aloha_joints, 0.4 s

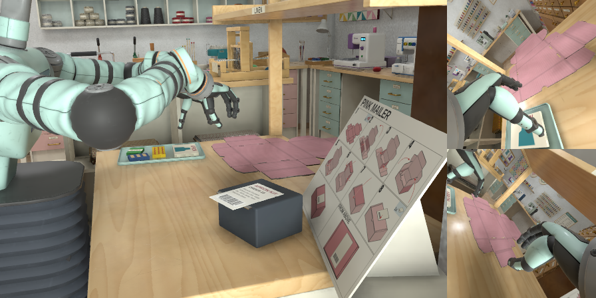R joints 68 73 -43 125 70 -58 57, 554 -135 948, 30 21 -93, 76 53 37, 33, tips 13 17 104, 18 62 105, 3 62 105. L joints 81 51 -56 120 94 -132 140, 530 120 889, 2 0 -100, -96 -29 -2, 81, tips 12 10 103, 18 -87 105, 4 -90 105. Torso joints 150. Base. Camera 308 -1109 1142, 23 94 -26, 97 -25 -3
[1.417, 0.882, -0.977, 2.094, 1.644, -2.309, 2.450, 1.00, 0.012, 0.010, 0.103, 0.018, -0.087, 0.105, 0.004, -0.090, 0.105, 1.184, 1.270, -0.751, 2.173, 1.217, -1.008, 0.995, 0.41, 0.013, 0.017, 0.104, 0.018, 0.062, 0.105, 0.003, 0.062, 0.105, 0.150, 0.000, 0.000, 0.000]

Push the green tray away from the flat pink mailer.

[1.323, 0.834, -1.009, 2.055, 1.506, -2.256, 2.431, 1.00, 0.012, 0.011, 0.104, 0.018, -0.089, 0.105, 0.004, -0.090, 0.105, 1.183, 1.270, -0.751, 2.173, 1.216, -1.007, 0.994, 0.40, 0.013, 0.017, 0.104, 0.018, 0.062, 0.106, 0.003, 0.062, 0.105, 0.150, 0.000, 0.000, 0.000]
